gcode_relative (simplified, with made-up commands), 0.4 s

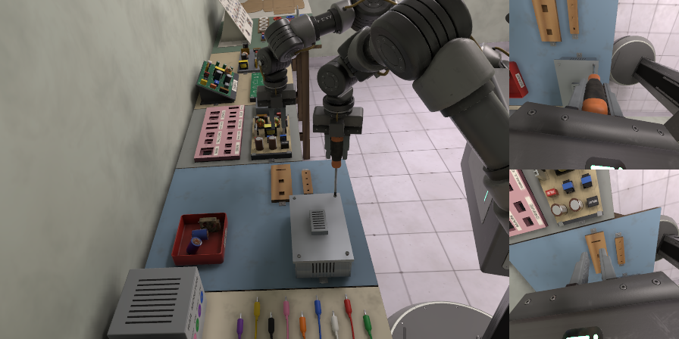R 639 -249 169, 0 0 -100, -97 -25 0, 20. L 440 -60 214, -1 0 -100, -100 -5 1, 29. Camera 360 726 782, 28 -74 -61, -95 -29 -10

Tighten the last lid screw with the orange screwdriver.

T1 G91 G1 X-0.3 Y0.0 Z0.1
T2 G91 G1 X-9.6 Y34.6 Z11.2 A0.1 B0.0 C35.9 S0.2
